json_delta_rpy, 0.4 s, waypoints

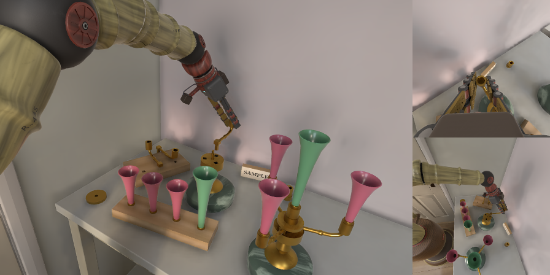R 774 27 227, 49 -30 -81, -53 -85 -1, 24. Base. Camera 40 -288 579, 77 43 -47, 51 -86 7

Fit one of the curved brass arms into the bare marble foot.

{"arm": {"position": {"x": -0.2, "y": -0.3, "z": -12.1}, "rotation": {"roll": -0.3, "pitch": -0.2, "yaw": -0.1}, "grip": 0.00}}
